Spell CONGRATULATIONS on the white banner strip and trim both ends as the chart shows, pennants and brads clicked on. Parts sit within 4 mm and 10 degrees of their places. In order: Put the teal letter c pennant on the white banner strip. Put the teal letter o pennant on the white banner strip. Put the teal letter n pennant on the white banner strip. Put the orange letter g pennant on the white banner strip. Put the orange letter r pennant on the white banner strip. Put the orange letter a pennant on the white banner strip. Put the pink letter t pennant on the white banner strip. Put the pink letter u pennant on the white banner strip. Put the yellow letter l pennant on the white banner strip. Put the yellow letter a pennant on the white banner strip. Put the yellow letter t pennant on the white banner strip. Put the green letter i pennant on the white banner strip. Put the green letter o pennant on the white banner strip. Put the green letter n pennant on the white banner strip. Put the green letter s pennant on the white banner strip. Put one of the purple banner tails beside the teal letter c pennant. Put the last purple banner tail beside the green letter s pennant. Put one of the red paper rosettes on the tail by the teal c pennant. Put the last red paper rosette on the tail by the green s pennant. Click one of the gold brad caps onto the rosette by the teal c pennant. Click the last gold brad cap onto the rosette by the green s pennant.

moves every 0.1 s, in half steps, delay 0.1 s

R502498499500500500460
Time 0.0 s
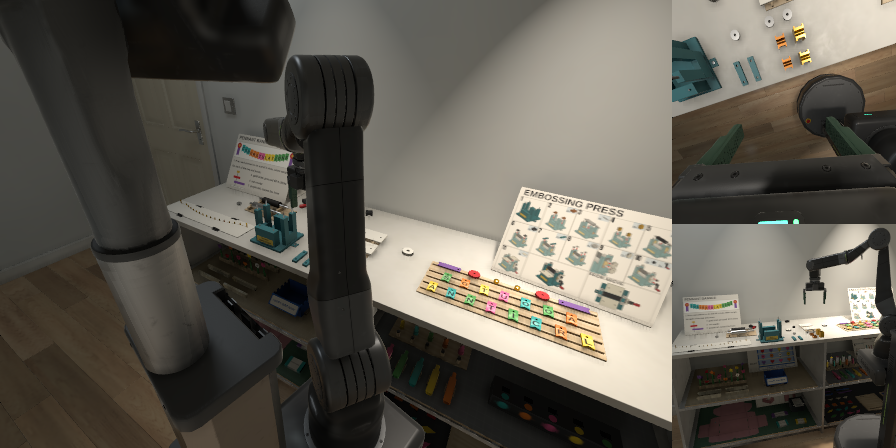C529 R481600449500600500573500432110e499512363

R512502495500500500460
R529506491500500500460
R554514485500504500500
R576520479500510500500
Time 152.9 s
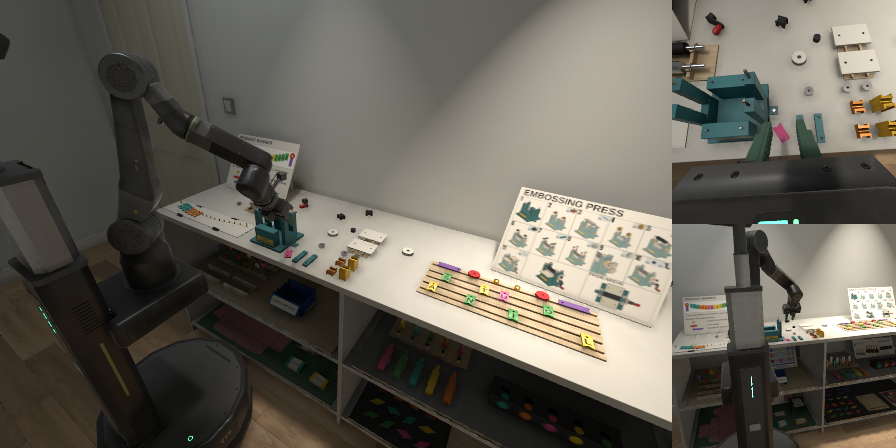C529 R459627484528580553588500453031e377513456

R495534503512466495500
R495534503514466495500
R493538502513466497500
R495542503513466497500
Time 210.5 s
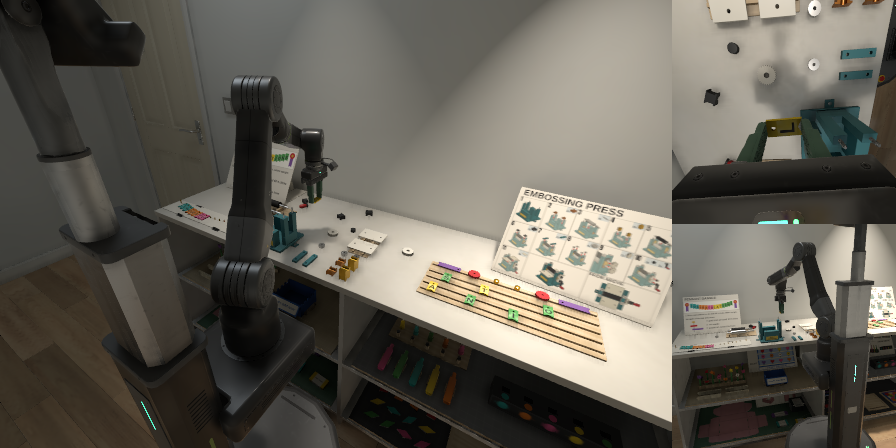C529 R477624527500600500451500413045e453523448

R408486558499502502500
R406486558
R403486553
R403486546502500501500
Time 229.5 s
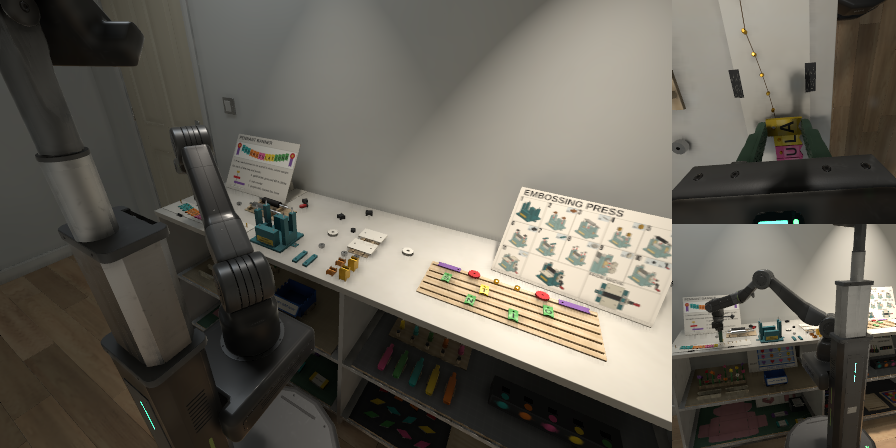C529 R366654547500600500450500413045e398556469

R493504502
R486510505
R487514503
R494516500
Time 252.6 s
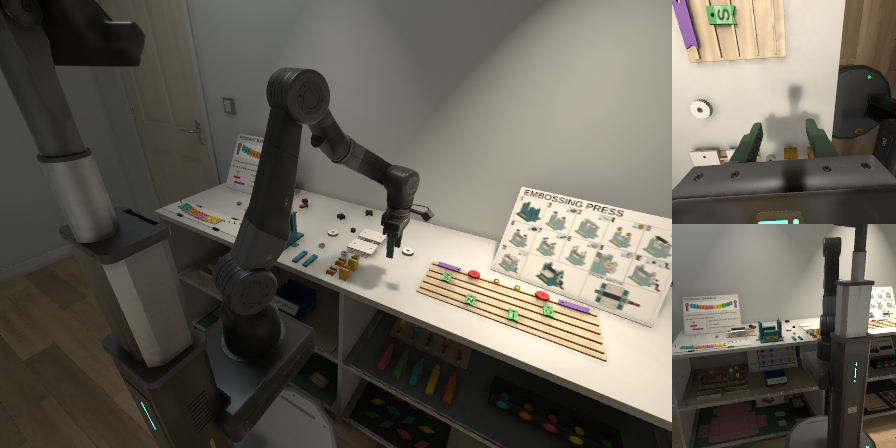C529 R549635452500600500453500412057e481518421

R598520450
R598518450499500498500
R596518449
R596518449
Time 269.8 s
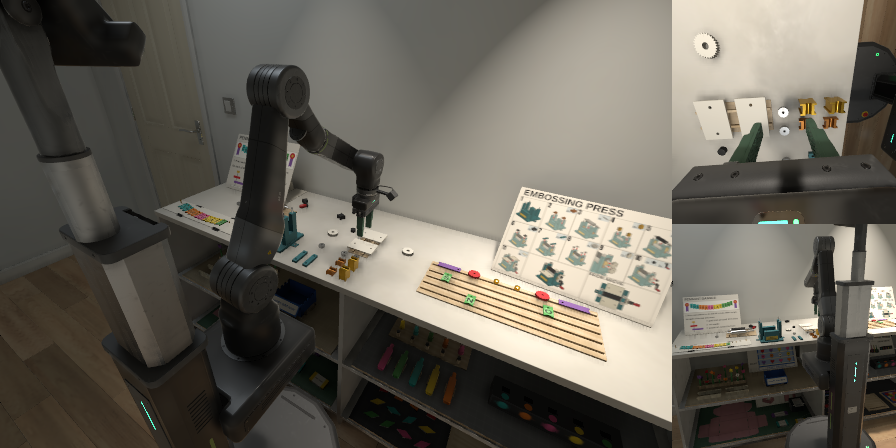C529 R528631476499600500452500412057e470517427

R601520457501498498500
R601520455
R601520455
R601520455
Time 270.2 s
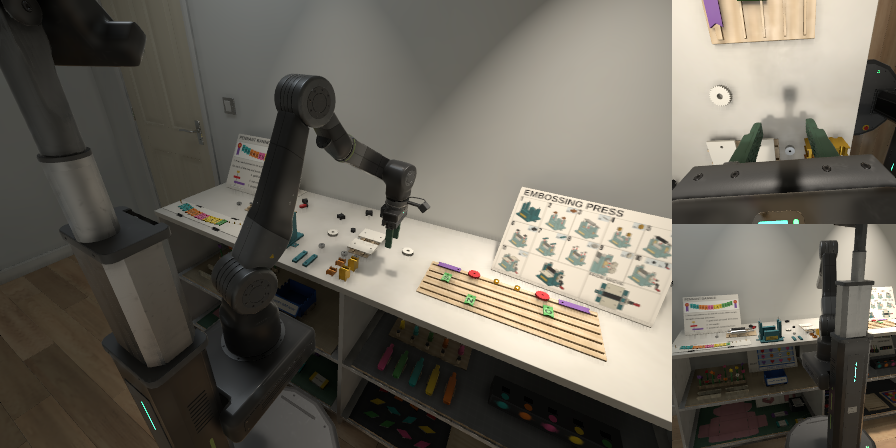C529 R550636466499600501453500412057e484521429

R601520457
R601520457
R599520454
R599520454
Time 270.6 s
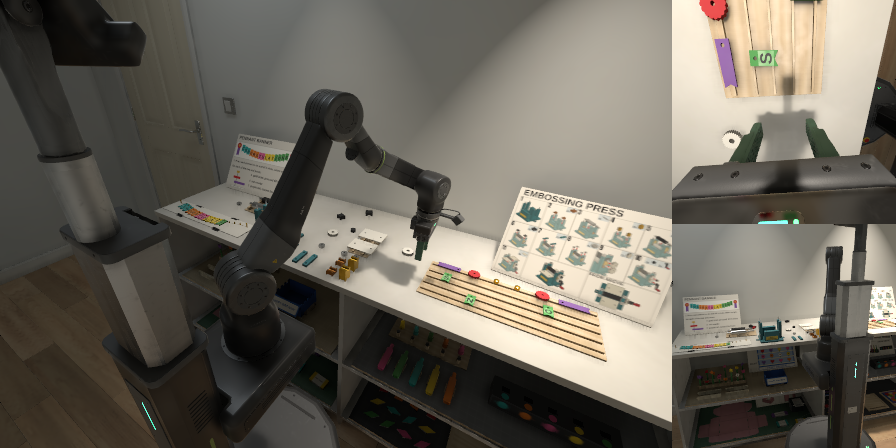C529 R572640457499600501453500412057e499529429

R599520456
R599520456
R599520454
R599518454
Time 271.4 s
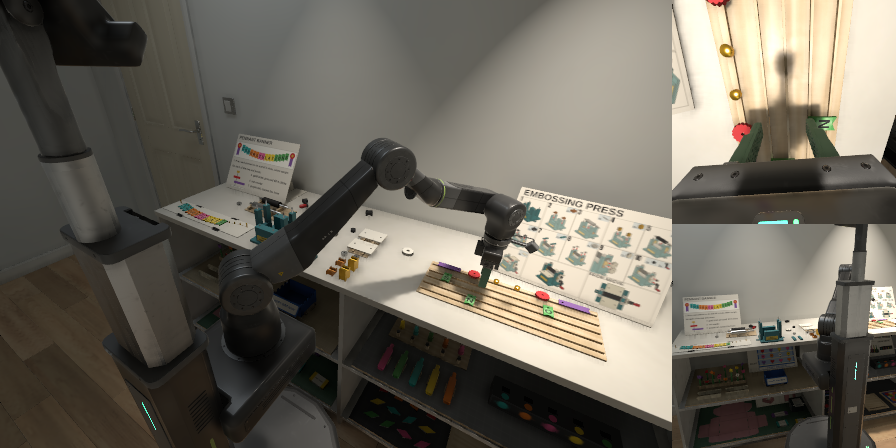C529 R617650437499600500453500412057e530554425

R568512469
R545508479
R522502489
hold
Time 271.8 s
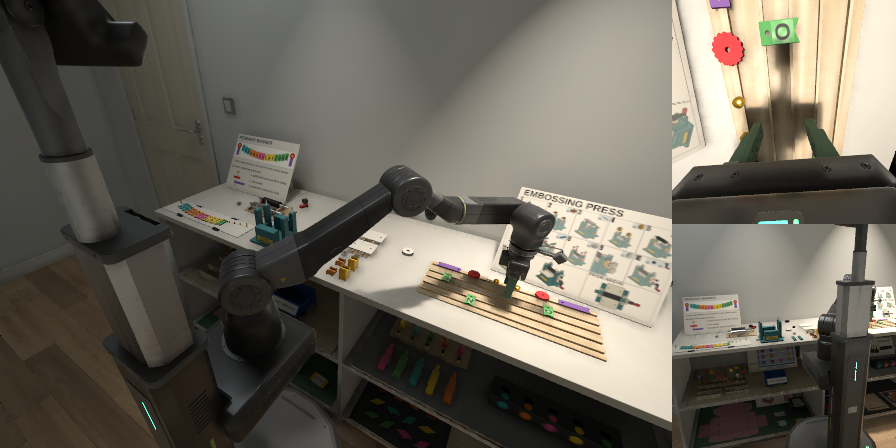C529 R630653431499600500453500412057e541569422

hold
R496498499500498500500
hold
R498498499
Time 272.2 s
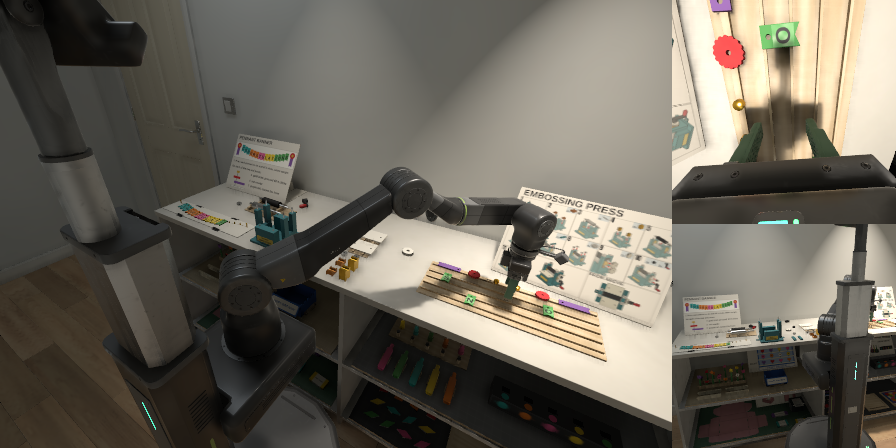C529 R631653431499600500454500411057e541570422

B500499500
B500490500
B500476500
B500461500
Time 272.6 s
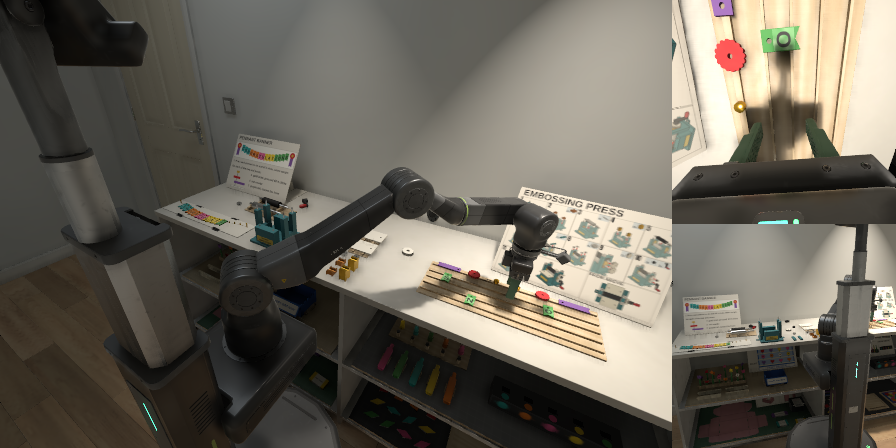C529 R633652430500600500454500411057e543571421

B500453500
B500452501
B500459501
B500473500
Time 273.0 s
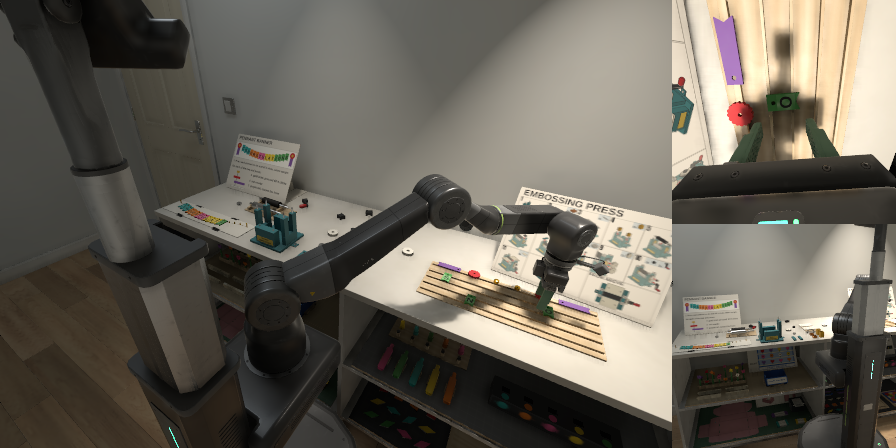C529 R650653420499600501454500411057e559571412

B500489500
hold
hold
hold
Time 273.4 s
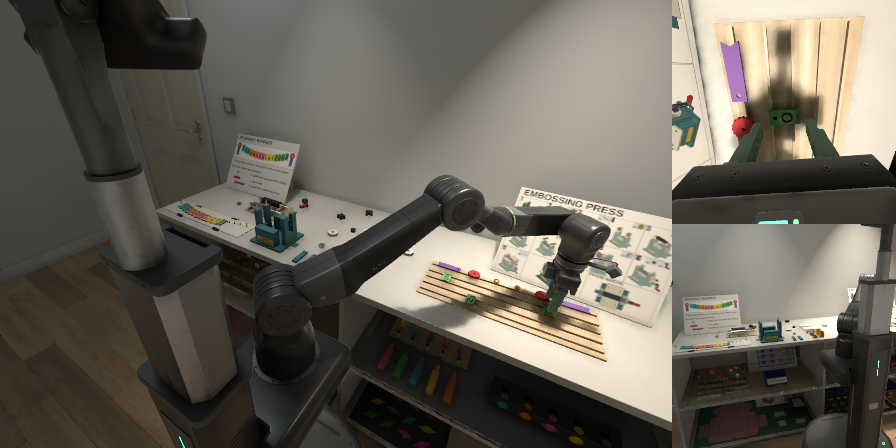C529 R654652418499600500454500411057e565570408

hold
hold
hold
R499512498
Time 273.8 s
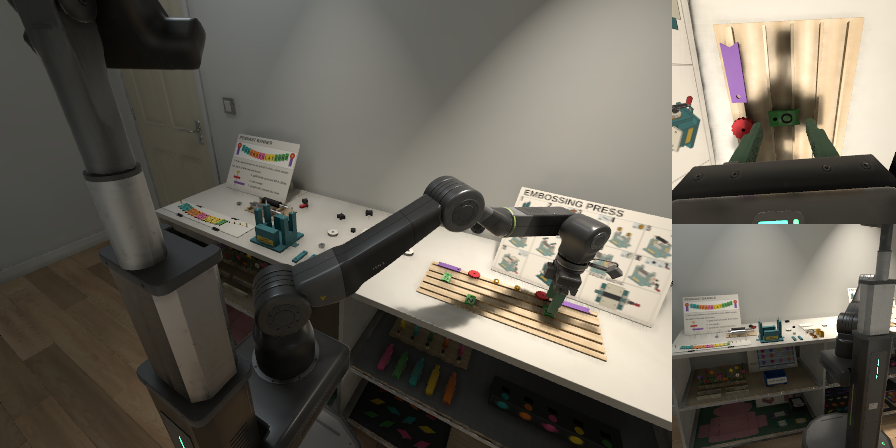C529 R654653418499600500454500411057e565570408

R499524496499502498500
R499530496
R498522499500500500500
R498512499
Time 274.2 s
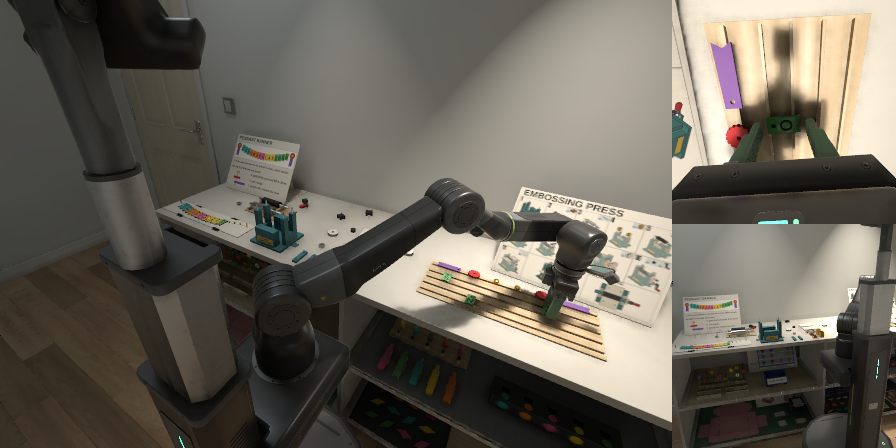C529 R654658417500600500453500412057e565572408

R498502499
hold
R498498499500500500460
R498498499500500500460
R496498499500500500460
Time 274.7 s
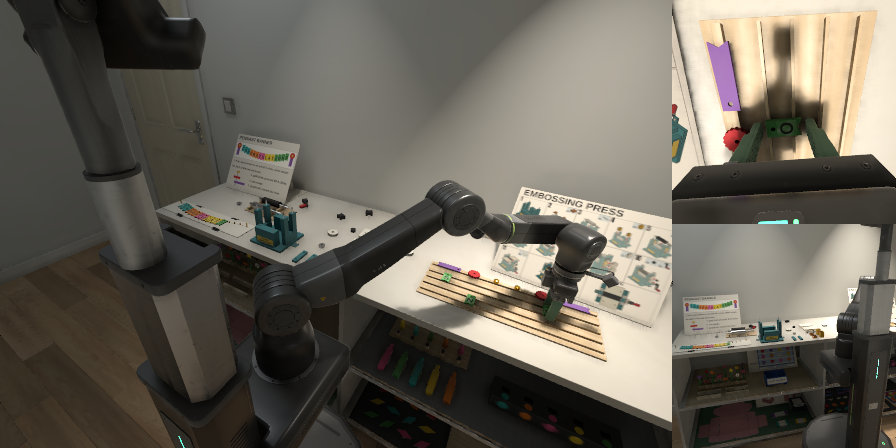C529 R655659417500600500453500412057e566573408

hold
R498496499501500498460
R498496499501500498490
R498490499500500500490
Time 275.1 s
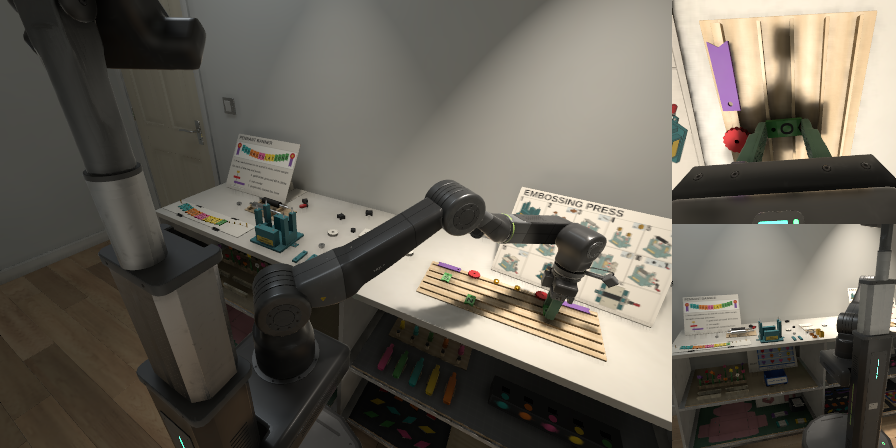C529 R654659417500600500453500412045e566573408

R498476499500500500490
R498466499
R498462499
R498472499
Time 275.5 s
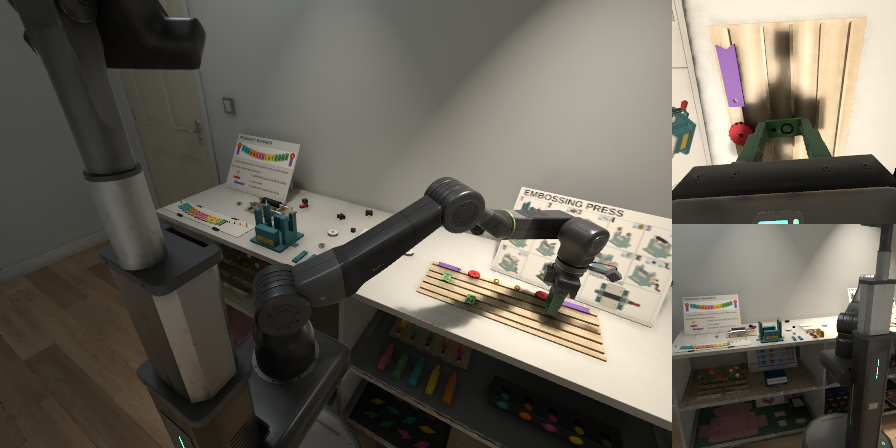C529 R655654417500600500453500412045e565571408

R496486499
hold
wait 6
R496498501
R493496502
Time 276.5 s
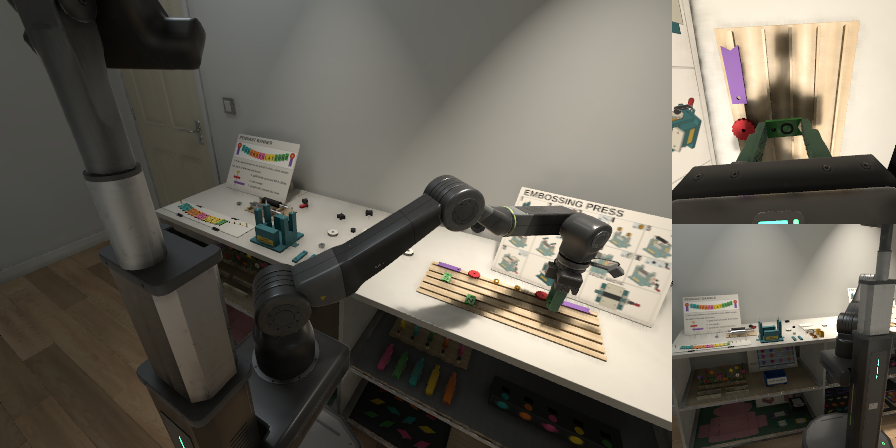C529 R654652417500600500453500412045e565570408

hold
hold
hold
R481496507
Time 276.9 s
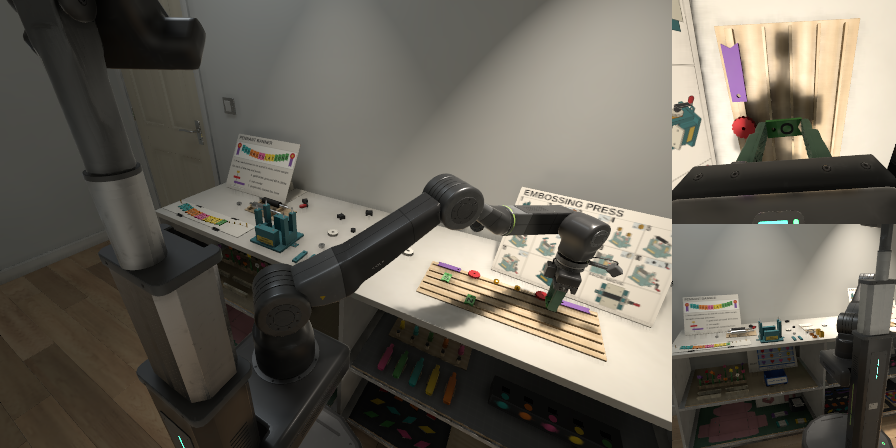C529 R654651417500600500453500412045e564569408

R463492521
R438488537
R421486547
R409482554
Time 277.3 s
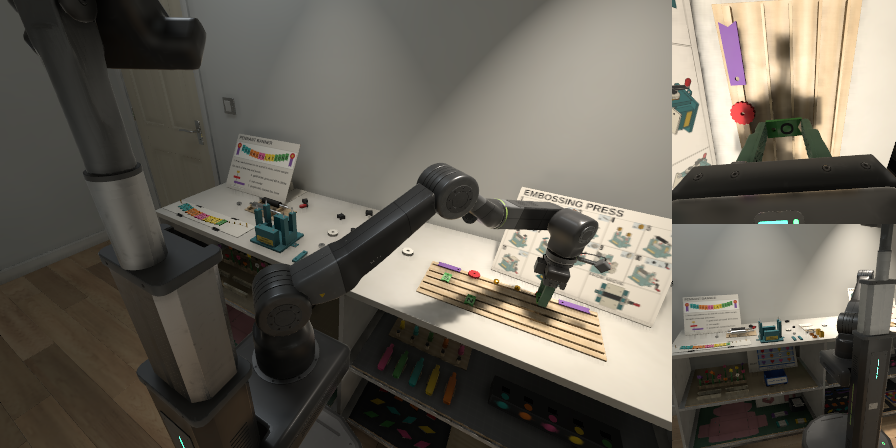C529 R647651422500600500453500412045e559562410

R404482557
R404484557
R406484558
R406484558
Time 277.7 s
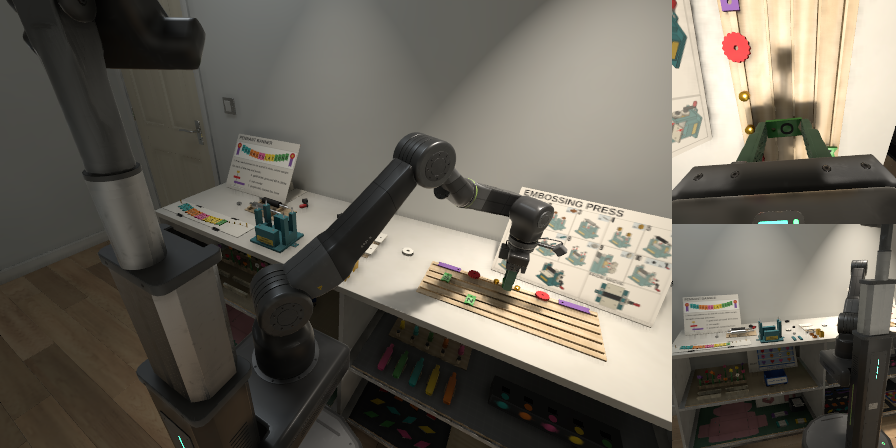C529 R627647434501600500453500412045e546547415

R403482559
R403482559499502502500
R404484557
R406484558
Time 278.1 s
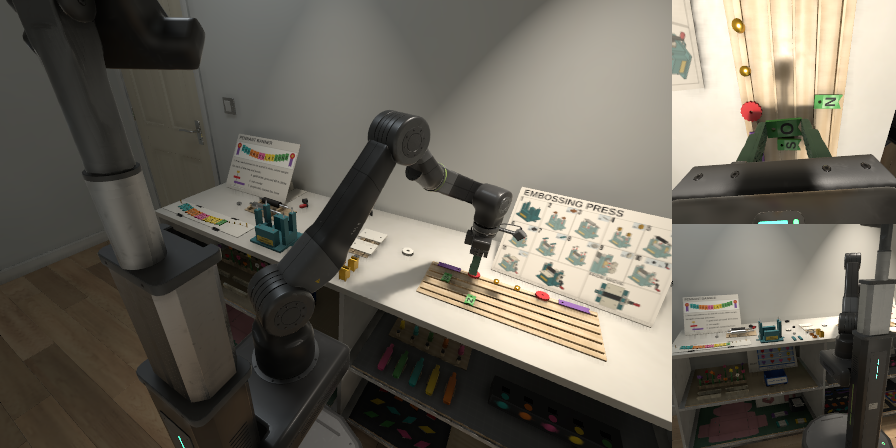C529 R606644447500600500453500412045e532537420

R406482558
R404484557
R403484559
R403484559
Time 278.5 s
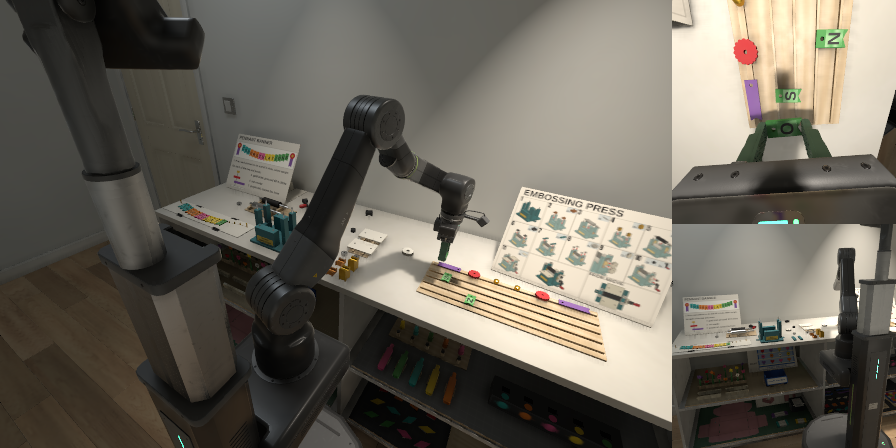C529 R586641460500600499453500412045e519530423

R404484557
R406484558502502501500
R406484558
R406484558
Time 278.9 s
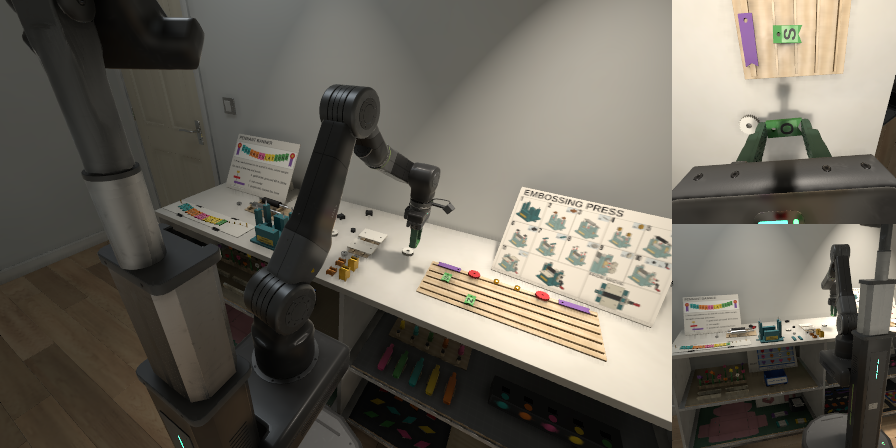C529 R565638473500600500452500412045e506525425

R406484558
R406484558
R406484558500502500500
R406484558
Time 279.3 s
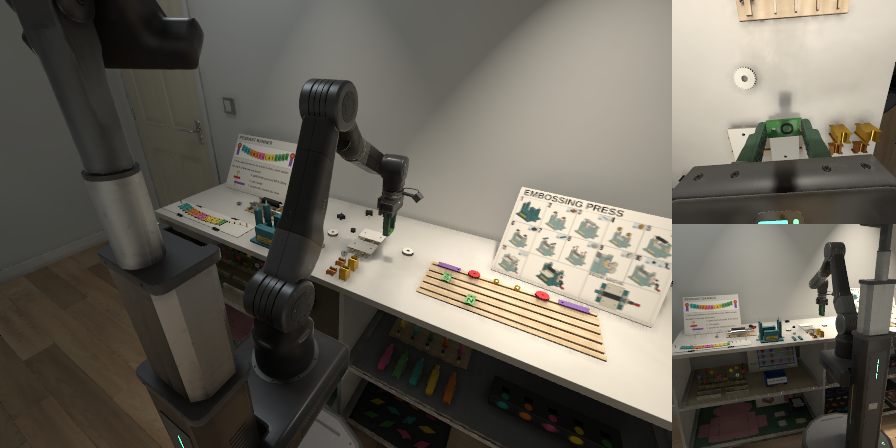C529 R544634486500600500452500412045e495523427

R406484556
R406484556
R406484558
R406486558
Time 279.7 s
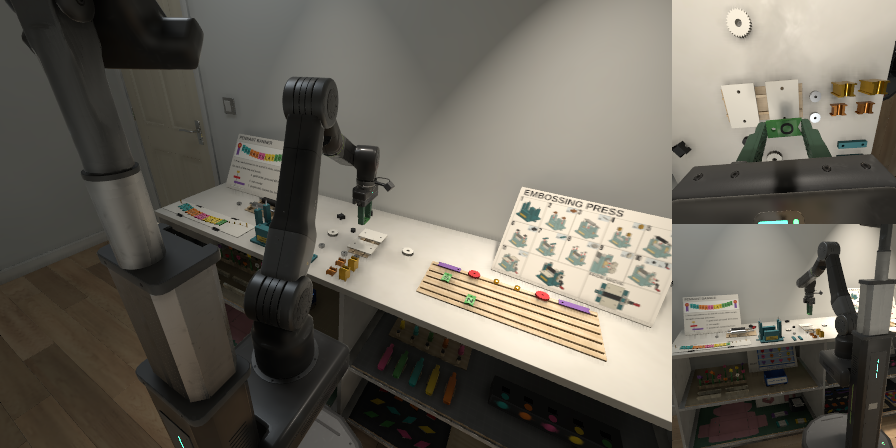C529 R524631499501600500451500413045e486523430

R406486558501502502500
R406484556
R408482556
R406484556
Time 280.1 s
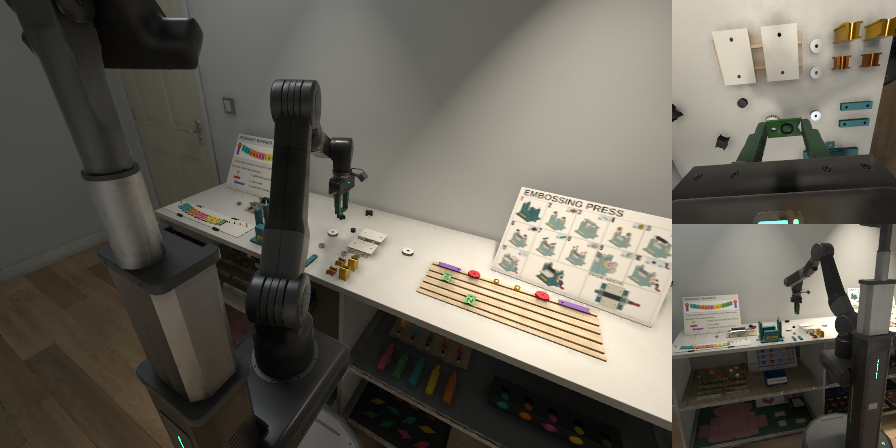C529 R503628512500600500450500413045e478524435

R406484556
R406484556
R406484556
R406484556500502500500
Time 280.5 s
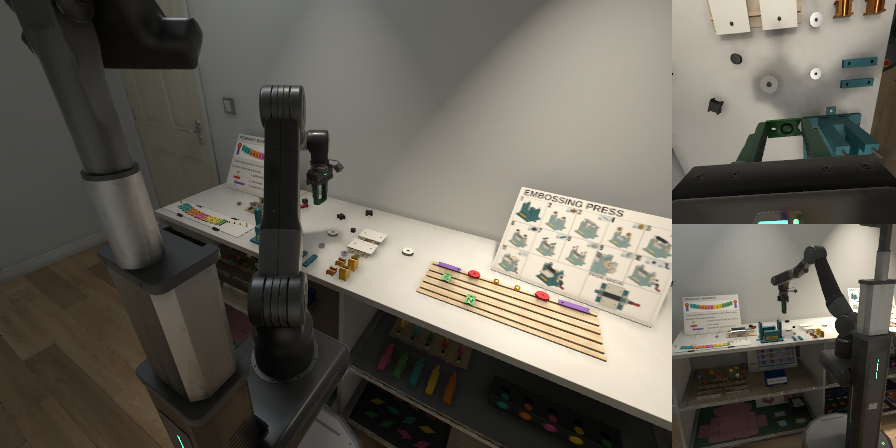C529 R482625525500600500450500413045e469528441

R407484554
R407484554
R407484554
R404486551
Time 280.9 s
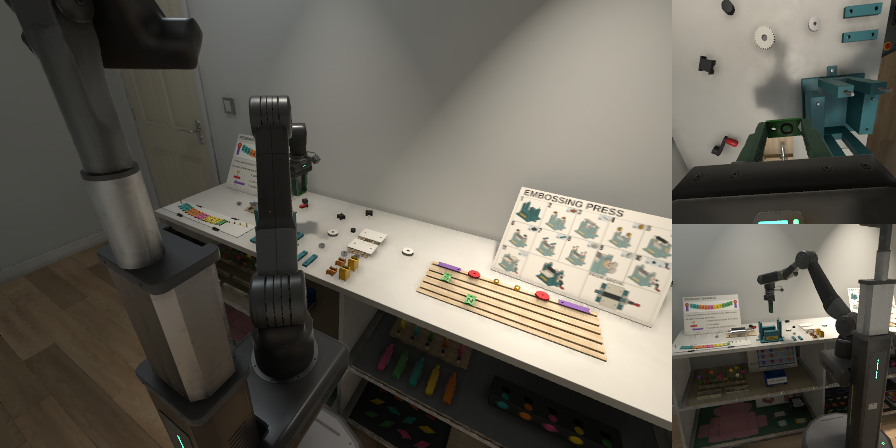C529 R462622537501600499449500414045e460535449

R401486544
R405486530
R412492518
R419506507
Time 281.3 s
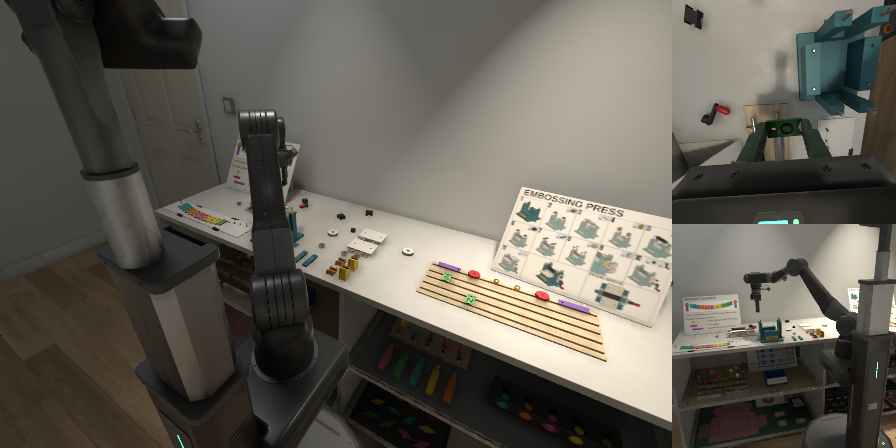C529 R440619547501600499449500414045e449544457

R423524502
R420542497
R413556491
R410562486
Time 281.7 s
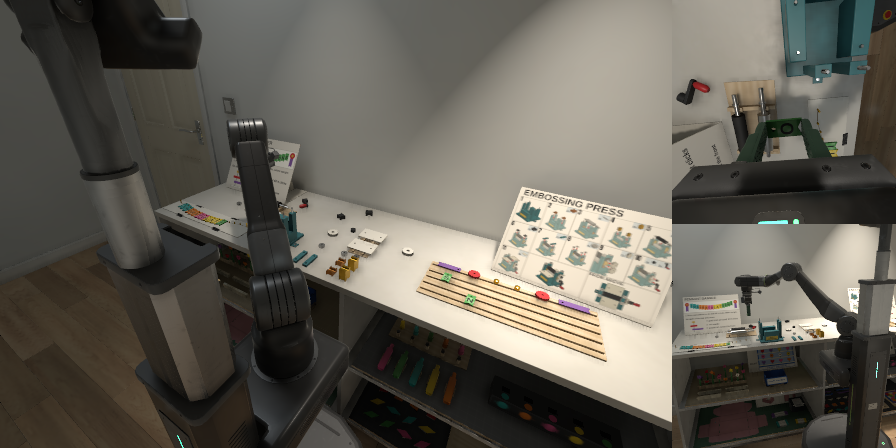C529 R422624549501600499449500414045e440550459

R414564481
R415564477
R416564475
R420564472
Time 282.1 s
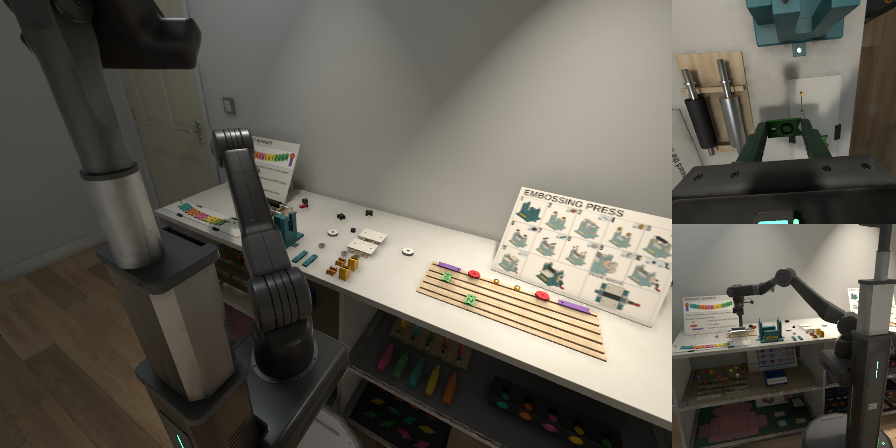C529 R403638545501600499449500414045e430557460

R427558472
R444544479
R462528486
R482514491
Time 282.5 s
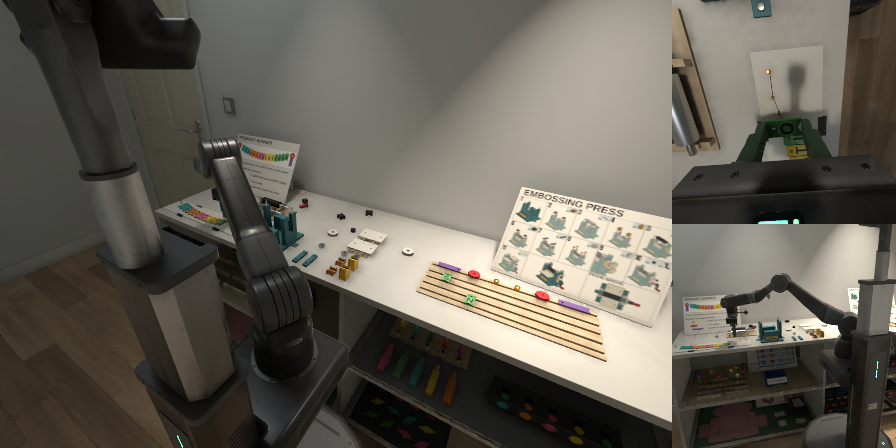C529 R387651540501600500449500414045e420563459

hold
hold
hold
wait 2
R505498497
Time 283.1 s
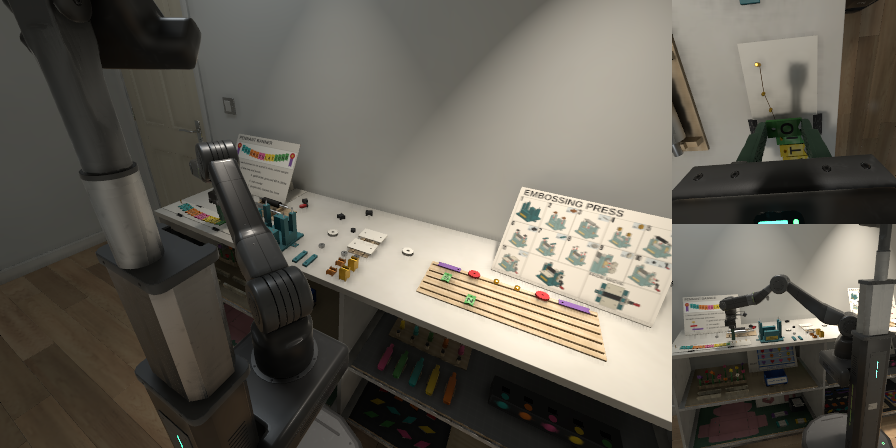C529 R385653539500600500449500414045e419564459

hold
hold
hold
R494504500501502502500
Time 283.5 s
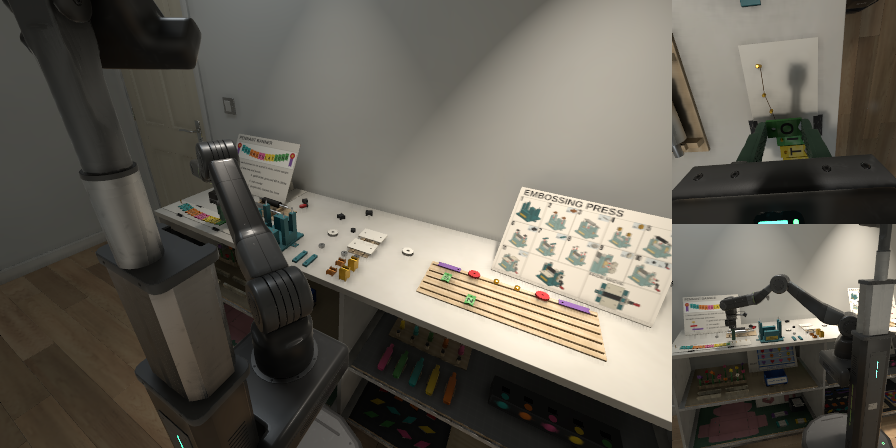C529 R385653539500600500449500414045e419564459

R486512505
R486520505
R491522502
R496518499
